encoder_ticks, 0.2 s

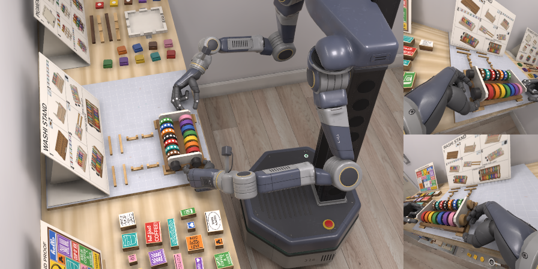R joints 66 9 -74 100 54 -56 17, 467 -19 46, -5 82 -57, 100 6 0, 30, tips 15 24 124, 24 70 125, 7 69 125, -10 40 66, -21 39 60. L joints 93 38 -86 90 91 -58 7, 472 239 49, 3 -84 -54, -99 -9 9, 26, tips 15 -18 124, 15 -75 126, 6 -44 73, -10 -40 63, -21 -39 59. Torso joints 545. Base. Camera 578 1304 1476, -8 -64 -77, -99 14 -2
2798,2152,1207,3188,2660,1406,2238,30,15,24,124,24,70,125,7,69,125,-10,40,66,-21,39,60,3102,2478,1074,3074,3086,1385,2126,26,15,-18,124,15,-75,126,6,-44,73,-10,-40,63,-21,-39,59,545,0,0,2048

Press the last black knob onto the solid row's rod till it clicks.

2798,2152,1207,3188,2660,1406,2236,30,15,24,124,24,69,125,7,69,125,-10,40,66,-21,39,60,3119,2484,1077,3068,3102,1369,2110,25,15,-19,124,15,-75,126,6,-43,73,-10,-40,65,-21,-39,60,545,0,0,2048
